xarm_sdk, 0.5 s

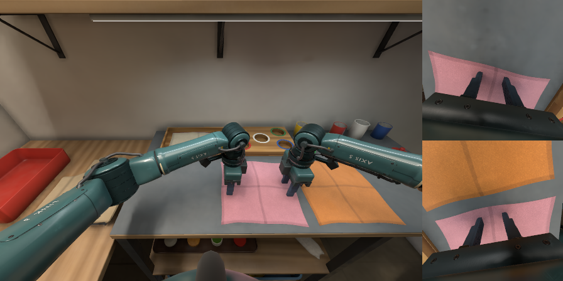R 460 -261 13, 0 -1 -100, -100 3 0, 42. L 466 -62 13, 0 1 -100, 100 -2 0, 44. Base. Head 0 38. Camera 114 0 481, 79 0 -61, 0 -100 0
right.set_servo_cartesian([459.9, -261.1, 13.3, 179.8, -0.6, -91.5])
right.set_gripper_position(324)
left.set_servo_cartesian([466.4, -62.2, 13.2, 179.9, -0.4, 88.7])
left.set_gripper_position(343)
base.move(0.0, 0.0, 0.0)
head.move(0.0, 37.9)

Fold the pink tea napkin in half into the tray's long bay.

right.set_servo_cartesian([459.8, -261.1, 11.4, 179.5, -0.6, -91.4])
right.set_gripper_position(322)
left.set_servo_cartesian([465.6, -62.3, 7.2, 180.4, -0.3, 88.7])
left.set_gripper_position(306)
base.move(0.0, -0.2, 0.0)
